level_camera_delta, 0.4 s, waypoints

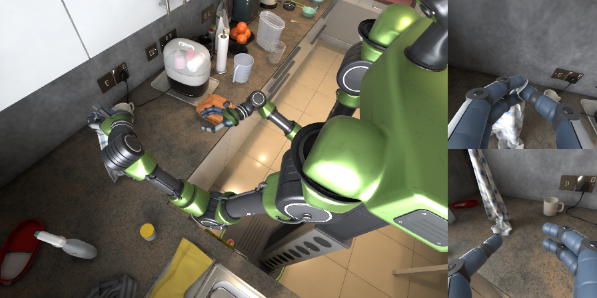R -20 748 617, -95 30 2, 2 0 100, 53, tips 0 -35 145, 12 35 146, -12 34 146. L -349 573 465, -78 39 49, 48 -13 86, 0, tips 0 4 145, 12 -6 147, -12 -4 146. Base. Camera 1903, 7 84 54, 100 -9 0

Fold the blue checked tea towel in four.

R507506502499498505491t500503500i500498500m500497500 L538458503501499496500t500472482i500524487m500521488 B501500500
